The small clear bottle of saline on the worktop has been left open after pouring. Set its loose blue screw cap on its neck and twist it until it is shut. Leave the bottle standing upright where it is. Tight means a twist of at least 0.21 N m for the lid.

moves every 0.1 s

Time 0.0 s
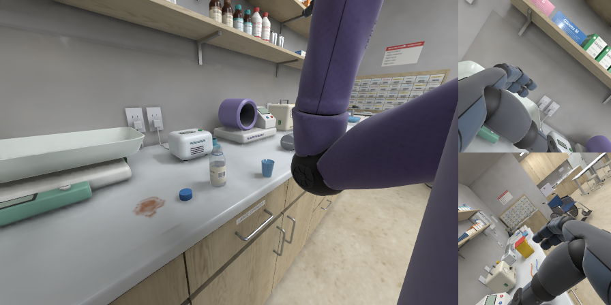C520 R553459350491514599600499510083t517489604i526592607m507592607e538529309 L441476277533512594593510466082t517511604i526408607m507408607e422536196

R500499499 L501499499
R498499499499498498500e495502496
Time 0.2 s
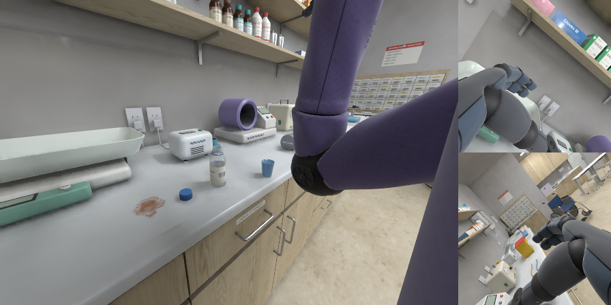C520 R553459350490514599600499510083t517489604i526592607m507592607e538529309 L441476277533512594593510466082t517511604i526408607m507408607e422536196

R495500500498495496500e493503495
R488502502496490492500 L500499498
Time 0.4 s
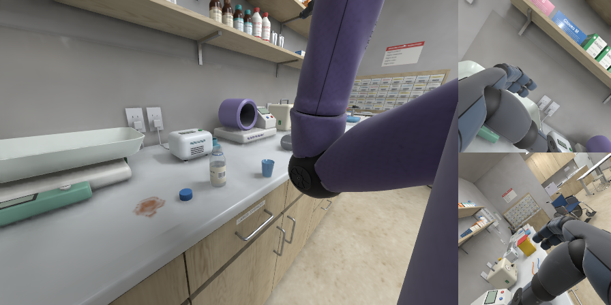C520 R551460350486517598599495515083t517489604i526592607m507592607e537529308 L441476277533512594593510466082t517511604i526408607m507408607e422536196

R479504505493485486500
R470508506492482483500
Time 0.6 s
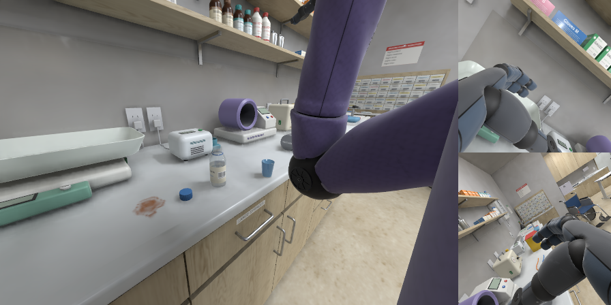C520 R545461352477525594595484528083t517489604i526592607m507592607e537530308 L441476277533512594593510466082t517511604i526408607m507408607e422536196

R462511506491480482500
R454514507491479481500e500504496
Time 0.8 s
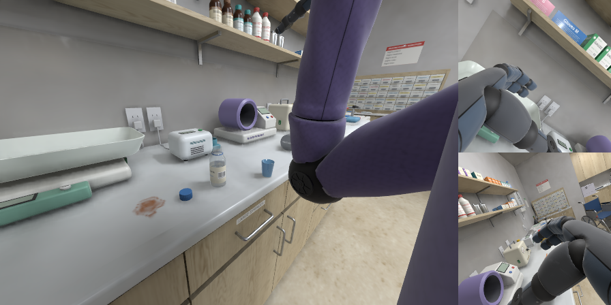C520 R536464353467535588586474543083t517489604i526592607m507592607e536531307 L441476277533512594593510466082t517511604i526408607m507408607e422536196

R448515508491479481500e499503496
R446517505491479482500e495501496
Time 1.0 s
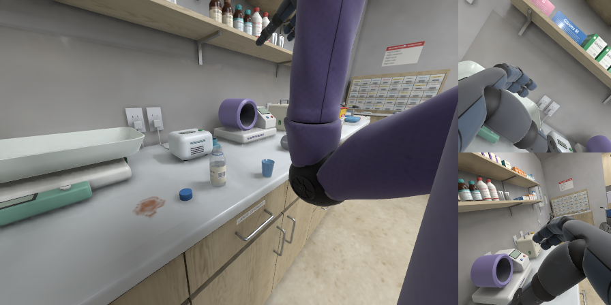C520 R523469355460546579574466558083t517489604i526592607m507592607e536532306 L441476277533512594593510466082t517511604i526408607m507408607e422536196

R446518501491479482500
R447520496491479482500
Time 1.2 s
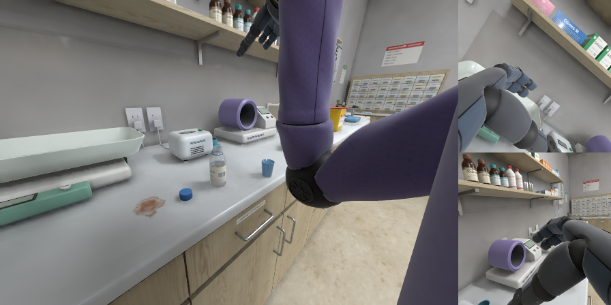C520 R511473355456557569559461571083t517489604i526592607m507592607e535532305 L441476277533512594593510466082t517511604i526408607m507408607e422536196

R448521491491479482500
R450522485490479481500
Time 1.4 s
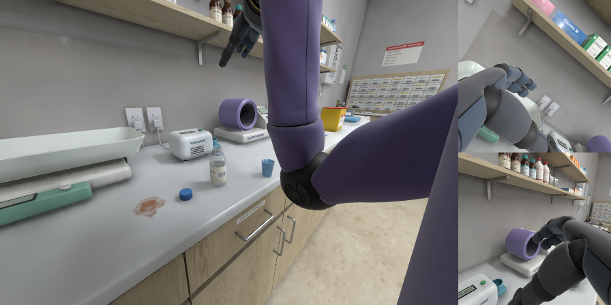C520 R503477353454566560546459579083t517489604i526592607m507592607e532531304 L441476277533512594593510466082t517511604i526408607m507408607e422536196

R452523480490479481500e488497496
R455527477491479482500e491500494
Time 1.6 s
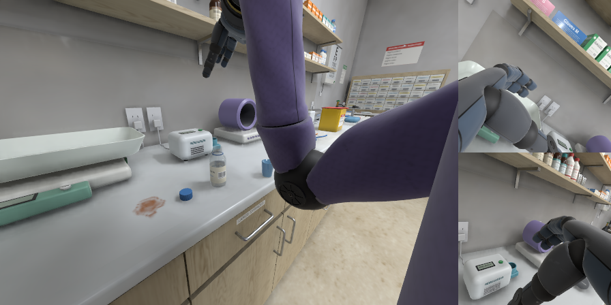C520 R489485348457579545521461590083t517489604i526592607m507592607e529531303 L441476277533512594593510466082t517511604i526408607m507408607e422536196

R459531476491479482500
R465537478491479482500
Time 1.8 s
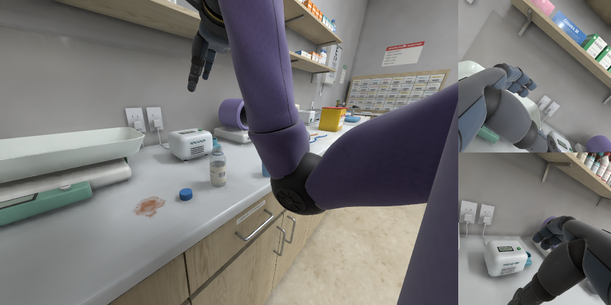C520 R480492343463587533502466594083t517489604i526592607m507592607e527531301 L441476277533512594593510466082t517511604i526408607m507408607e422536196

R471542482490479482500
R478544487490479482500e509506500
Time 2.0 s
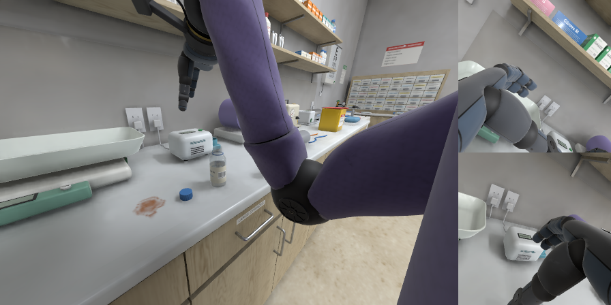C520 R474503339472594520482474595083t517489604i526592607m507592607e527533299 L441476277533512594593510466082t517511604i526408607m507408607e422536196

R486541492491479481500e520499515
R493535496491481482500e523493522
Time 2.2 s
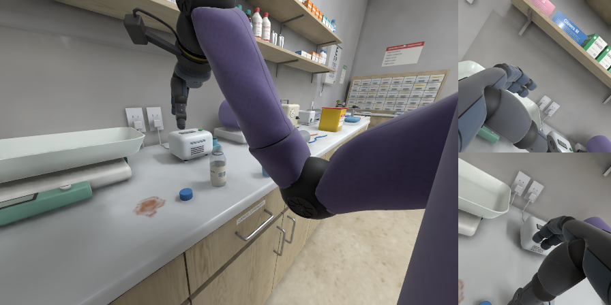C520 R472512337484598511464484592083t517489604i526592607m507592607e531533301 L441476277533512594593510466082t517511604i526408607m507408607e422536196

R497527498491482484500e515492517
R499519499493486488500
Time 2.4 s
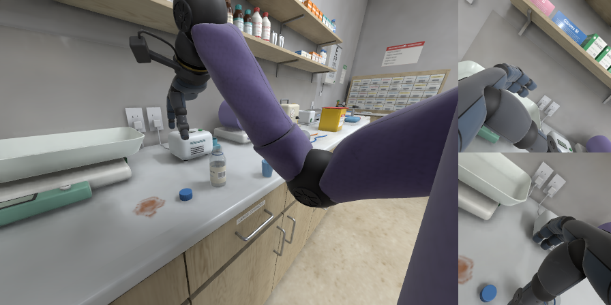C520 R472517337492600504454493589083t517489604i526592607m507592607e534531305 L441476277533512594593510466082t517511604i526408607m507408607e422536196

R499512500496491492500
R500505500498495496500
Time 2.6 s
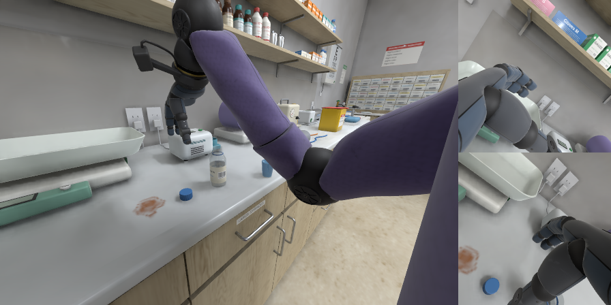C520 R471520337500600500447500585083t517489604i526592607m507592607e535531306 L441476277533512594593510466082t517511604i526408607m507408607e422536196

hold
R501499499
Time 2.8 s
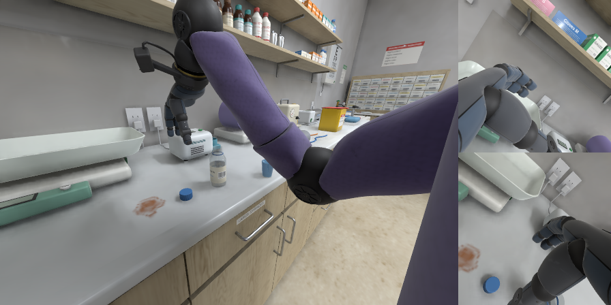C520 R471520337500600500446500584083t517489604i526592607m507592607e535531306 L441476277533512594593510466082t517511604i526408607m507408607e422536196

R501499499500500500500
hold
R500501500 L500501500e511510504
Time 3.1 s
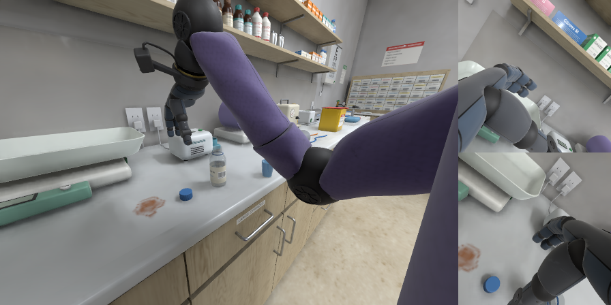C520 R471520337500600499446500584083t517489604i526592607m507592607e535531306 L441476277533512594593510466082t517511604i526408607m507408607e422536196

R500509500e495511498 L500509500e530527512
R500518500e493522497 L500518500e541540516
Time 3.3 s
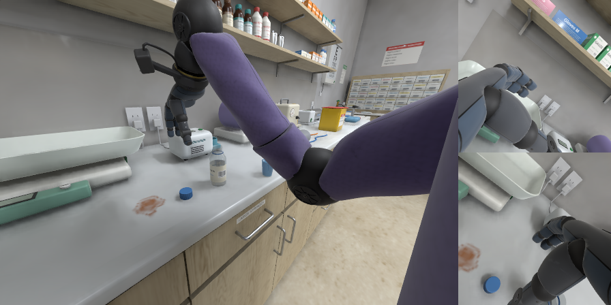C520 R471521337500600500446500584083t517489604i526592607m507592607e534532306 L441476277533512594593510466082t517511604i526408607m507408607e428540198

R500524499e495527498 L500524500e543542516
R500526499e504523508 L501525501e559541519
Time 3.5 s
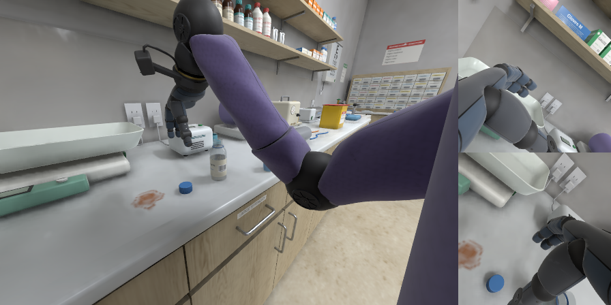C520 R472521337500600499446501584083t517489604i526592607m507592607e534533305 L441477277533512594593510466082t517511604i526408607m507408607e438544201

R501522499e510517517 L499524502500500499500e557534519
R502518499500500500500e510512520 L498524503499500499500e531526512
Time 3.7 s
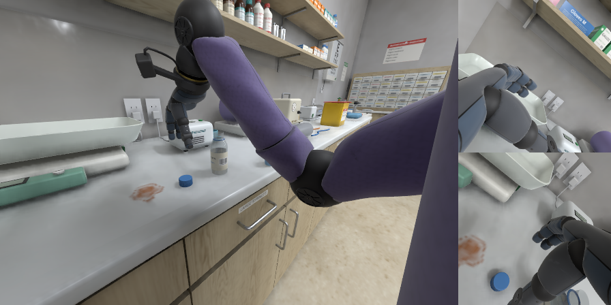C520 R472522336500600500446500584083t517489604i526592607m507592607e537532307 L442478277533512594593509466082t517511604i526408607m507408607e452547204

R501514499e507511519 L497522503499500499500e506521508
R500506498e502508515 L497513501e497515509
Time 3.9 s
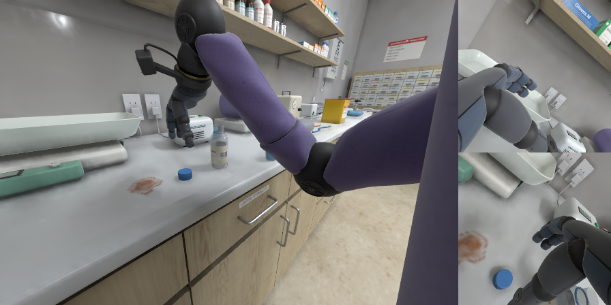C520 R473521335500600499446501584083t517489604i526592607m507592607e539529311 L441478277533513593594508466082t517511604i526408607m507408607e454547205

R501500498e500502508
hold
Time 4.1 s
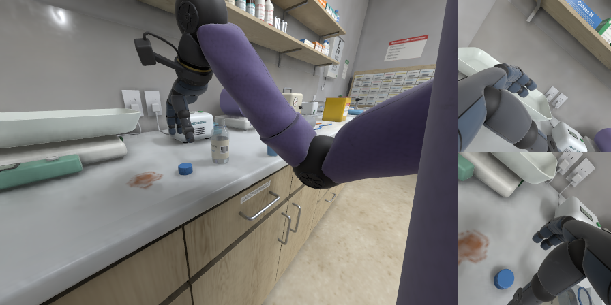C520 R473518335500600499446501584083t517489604i526592607m507592607e540527313 L441477277533513593594508466082t517511604i526408607m507408607e454546207

hold
hold
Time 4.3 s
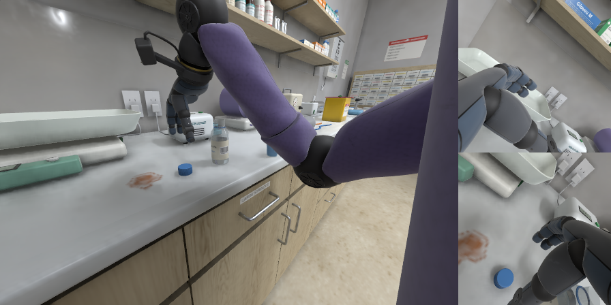C520 R473519335500600499446500584083t517489604i526592607m507592607e540528313 L441477277533513593594508466082t517511604i526408607m507408607e454546207

hold
R499505499t500511501i500488500m500488500
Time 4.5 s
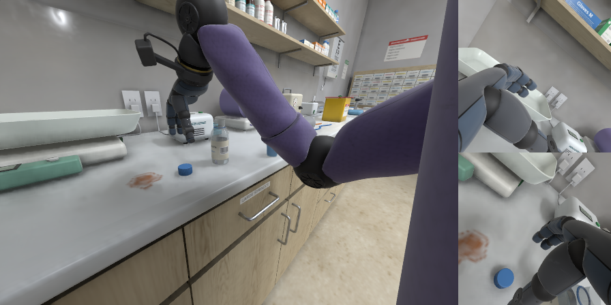C520 R473519335500600499446501584083t517489604i526592607m507592607e540528313 L441477277533513593594508466082t517511604i526408607m507408607e454546207

R499511498501500500500
R499520498t500507501i500488500m500488500
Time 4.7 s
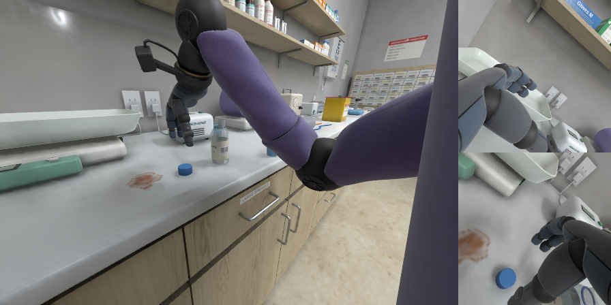C520 R473520335500600499446501584077t517494605i526587607m507587607e541529312 L441477277533513593594508466082t517511604i526408607m507408607e454546207

R499527498t500505500i500496500m500496500
R500529498t500505501i500498500
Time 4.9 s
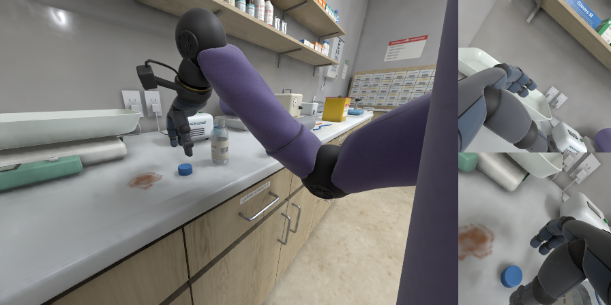C520 R473526335500600500446500584066t517499606i526580607m507580607e543532310 L441477277533513593594508466082t517511604i526408607m507408607e454546207

R500526498t500518500i500490499m500495500
R500521498t500507501i500495500m500497500
